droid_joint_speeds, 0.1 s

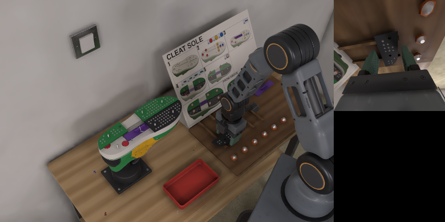R joints 25 34 128 0 18 -95, 374 -146 43, 0 0 -100, -94 33 0, 56. Torso joints 516. Camera 141 633 1118, 34 -54 -77, -85 -52 -1

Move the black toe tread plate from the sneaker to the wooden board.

[-0.13, -0.62, 0.04, 0.00, 0.58, 0.13, 0.41, 0.000]
